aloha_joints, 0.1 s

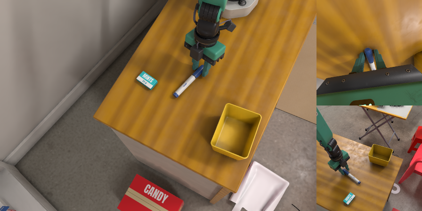R joints -16 15 146 6 20, 295 83 17, 23 6 -97, 7 99 8, 29. Camera 669 326 830, -23 -31 -92, -63 77 -10
[-0.273, 0.254, 2.549, 0.098, 0.357, 0.26]

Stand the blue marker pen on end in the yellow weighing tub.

[-0.273, 0.258, 2.549, 0.093, 0.357, 0.06]
